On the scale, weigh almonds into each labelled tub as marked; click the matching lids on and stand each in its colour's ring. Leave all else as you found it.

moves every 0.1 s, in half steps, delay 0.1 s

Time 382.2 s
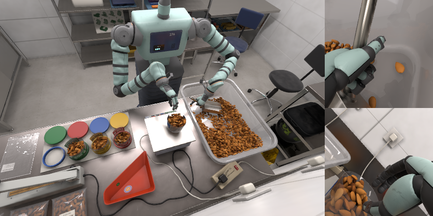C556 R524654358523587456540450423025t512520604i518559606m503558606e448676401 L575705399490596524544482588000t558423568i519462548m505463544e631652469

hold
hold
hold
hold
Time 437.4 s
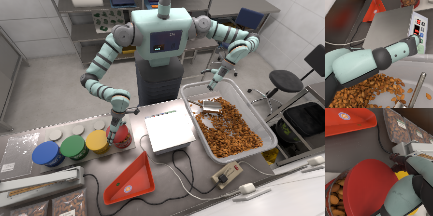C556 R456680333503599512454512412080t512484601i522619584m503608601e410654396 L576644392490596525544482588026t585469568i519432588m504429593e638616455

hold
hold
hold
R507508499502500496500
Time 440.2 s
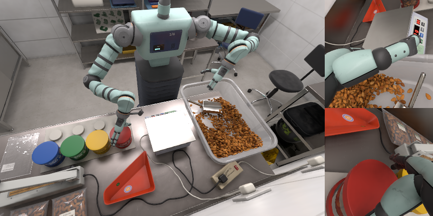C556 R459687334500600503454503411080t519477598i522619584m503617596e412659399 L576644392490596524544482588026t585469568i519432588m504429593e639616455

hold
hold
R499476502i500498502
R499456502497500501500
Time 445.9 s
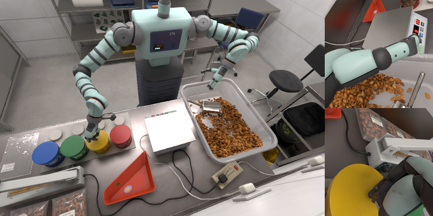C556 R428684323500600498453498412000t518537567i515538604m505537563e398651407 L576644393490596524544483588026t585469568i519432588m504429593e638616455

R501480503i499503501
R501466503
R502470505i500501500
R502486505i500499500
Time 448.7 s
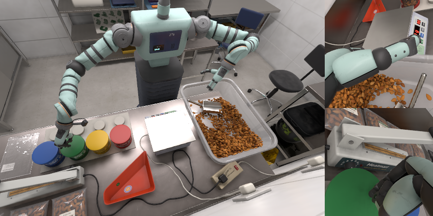C556 R398680314500600500454500411000t518537567i514540605m505537563e393643408 L576644392490596525544482588026t585469568i519432588m504429593e638616455

R415488477
R412492473
R416494475
R425498478
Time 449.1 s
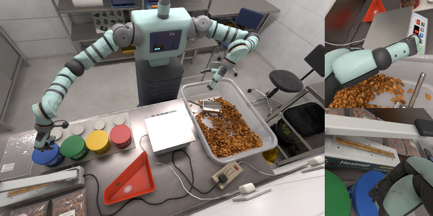C556 R380678309501600500454501411000t518537567i514540605m505537563e394639404 L576644392490596524544482588026t585469568i519432588m504429593e639616455

R454514489
R483530498
R497532501
R501528503
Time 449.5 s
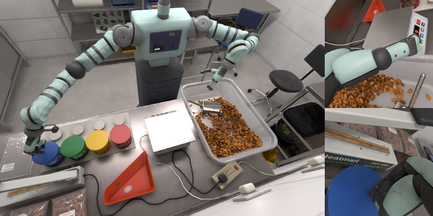C556 R371683306501600500454500411000t518537567i514540605m505537563e397639399 L576644392490596524544482588026t585469568i519432588m504429593e639616455

R503526504
R503532504
R501534503
R501532503
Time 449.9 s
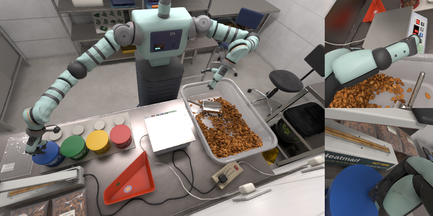C556 R371684306500600498453498411000t518537567i514540605m505537563e398640399 L577644393490596524544483588026t585469568i519432588m504429593e638616455

R501518503
R499500502
R499482502
R501462503
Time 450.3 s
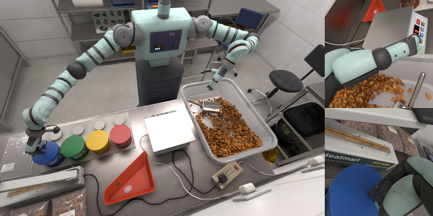C556 R371684306500600499454500411000t518537567i514540605m505537563e398640399 L576644392490596525544482588026t585469568i519432588m504429593e638616455

R502434505
R504418509
R508414518
R513420527
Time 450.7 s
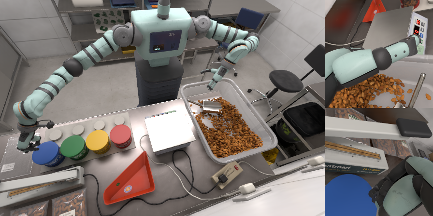C556 R371672306500600500454500411000t518537567i514540605m505537563e395635400 L576644392490596524544482588026t585469568i519432588m504429593e639616455

R518424543
R524426561
R528428571
R529432570
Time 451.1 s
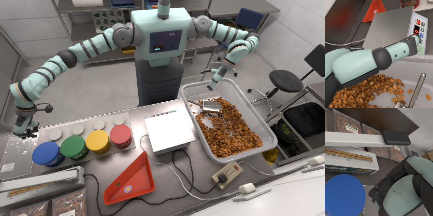C556 R376654317500600499454499411000t518537567i514540605m505537563e387629409 L576644392490596525544482588026t585469568i519432588m504429593e638616455

R521456545
hold
hold
hold
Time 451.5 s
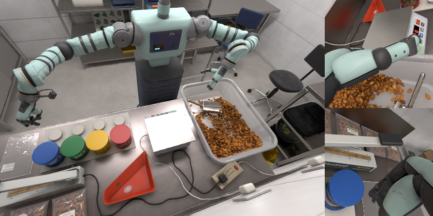C556 R379647324500600499454499411000t518537567i514540605m505537563e383623416 L576644392490596524544482588026t585469568i519432588m504429593e638616455

hold
hold
R501494507
R501494507
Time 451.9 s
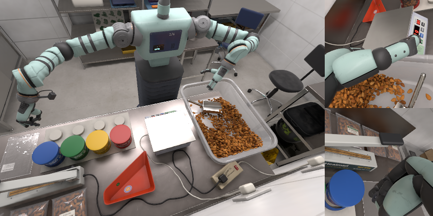C556 R379647324500600500454500411000t518537567i514540605m505537563e383623416 L576644392490596524544482588026t585469568i519432588m504429593e638616455

hold
hold
hold
Rt500500507i499507502m500500503
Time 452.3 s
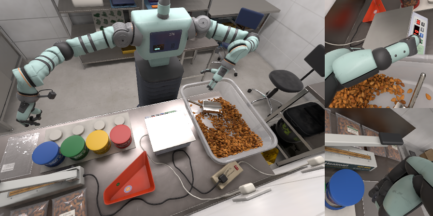C556 R379647324500600500454500411000t518537567i514540605m505537563e383623416 L576644392490596525544482588026t585469568i519432588m504429593e638616455

Rt499494523i499523504m499501517
Rt497474536i501537502m498524537
Rt496458531i503536500m499546539
Rt496457516i502525497m499546526
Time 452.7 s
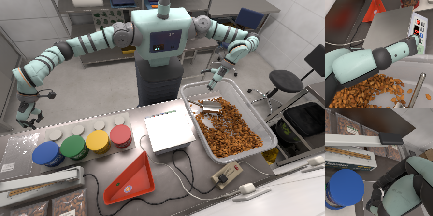C556 R379647324500600500454500411015t516527595i514566608m504544589e383623417 L576644392490596524544482588026t585469568i519432588m504429593e638616455

Rt498473502i502518496m500532508
Rt499487497i502510497m500517500
hold
hold
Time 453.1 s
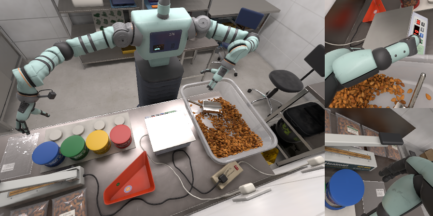C556 R379647324500600500454500411080t513492604i517588604m504586605e383623417 L576644392490596525544482588026t585469568i519432588m504429593e638616455

Rm500502500
Rt500499500
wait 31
R492492536
R482488568
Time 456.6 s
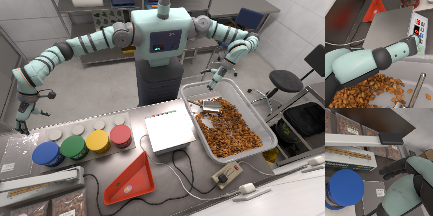C556 R379647325500600500454500411080t513489603i518589604m503589605e383623417 L576644392490596525544482588026t585469568i519432588m504429593e638616455

R477484581
R477484581
R478486579
R478486579
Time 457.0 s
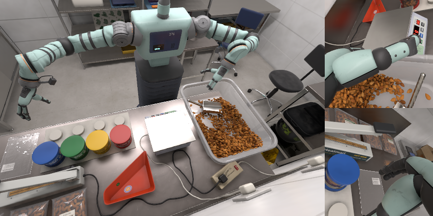C556 R373644342500600499454499411080t513489603i518589604m503589605e379626430 L576644392490596524544482588026t585469568i519432588m504429593e639616455

R476486578e497528557
R479486573e500524547
R488490548
hold
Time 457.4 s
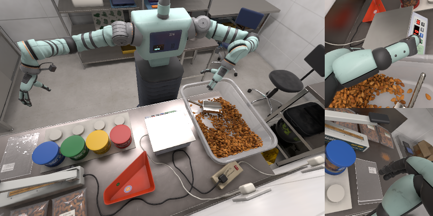C556 R369642356500600499454499411080t513489603i518589604m503589605e378632443 L576644392490596525544482588026t585469568i519432588m504429593e638616455

hold
hold
hold
hold
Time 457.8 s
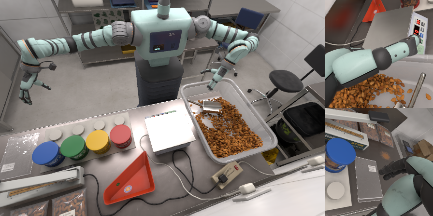C556 R369642358500600500454500411080t513489603i518589604m503589605e378633444 L576644392490596525544482588026t585469568i519432588m504429593e638616455

R501496503
R504496502
hold
hold
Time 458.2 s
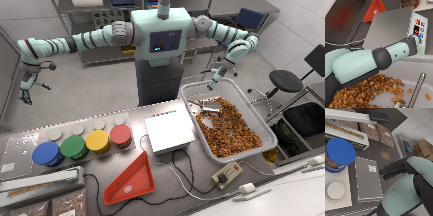C556 R369642358500600500454500411080t513489603i518589604m503589605e378633444 L576644392490596524544482588026t585469568i519432588m504429593e638616455

hold
R501496503
hold
hold
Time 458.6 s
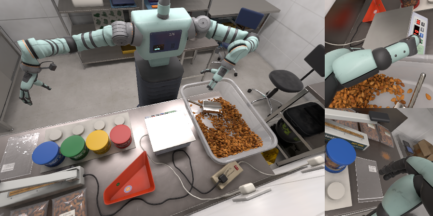C556 R369642357500600500454500411080t513489603i518589604m503589605e378632444 L576644392490596525544482588026t585469568i519432588m504429593e638616455

hold
hold
hold
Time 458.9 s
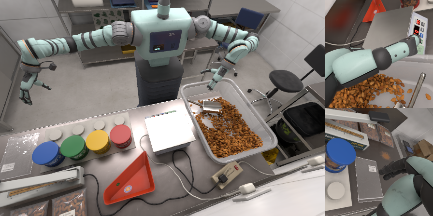C556 R369642358500600500454500411080t513489603i518589604m503589605e378632444 L576644392490596524544482588026t585469568i519432588m504429593e638616455

R501496503
hold
hold
hold
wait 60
done
